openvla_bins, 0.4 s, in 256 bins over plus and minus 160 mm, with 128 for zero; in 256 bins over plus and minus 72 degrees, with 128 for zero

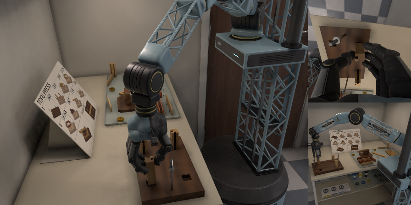R -14 181 849, 5 88 48, -98 13 -14, 22, tips 0 -23 176, 30 20 178, 0 22 179, -30 20 178. Camera 687, -4 -88 -48

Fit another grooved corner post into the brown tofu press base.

128 131 130 127 129 131 12 128 128 128 128 128 128 128 128 128 128 128 128
